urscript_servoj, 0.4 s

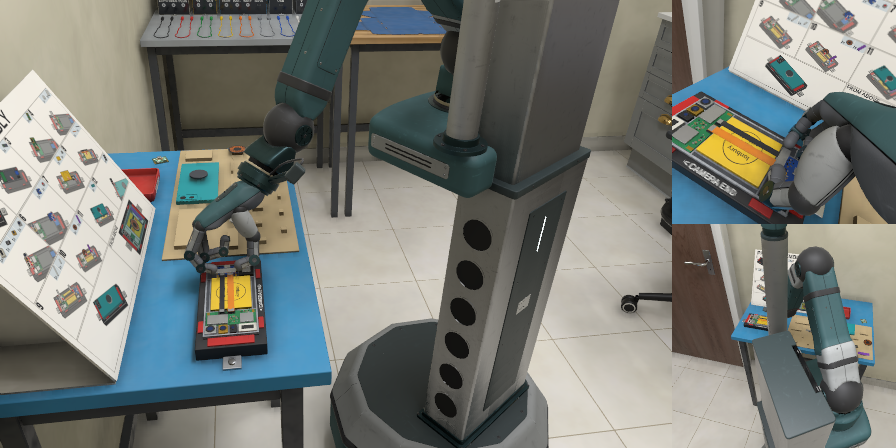R joints -89 37 115 -15 36, 41 581 29, -35 20 -92, 49 87 0, 13, tips 17 26 107, 17 66 108, 7 44 69. Torso joints 600. Base. Camera -560 935 542, 61 -59 -53, -68 -73 3
servoj([-1.5486, 0.6517, 2.0038, -0.2636, 0.6305])
rq_move(220)
set_thumb([0.017, 0.026, 0.107])
set_index([0.017, 0.066, 0.108])
set_middle([0.007, 0.044, 0.069])
set_torso([0.600])
set_base([0.000, 0.000, 0.0000])

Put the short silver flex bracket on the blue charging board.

servoj([-1.5477, 0.6617, 2.0016, -0.2715, 0.6299])
rq_move(230)
set_thumb([0.017, 0.029, 0.106])
set_index([0.017, 0.062, 0.107])
set_middle([0.007, 0.043, 0.069])
set_base([0.000, 0.000, -0.0002])
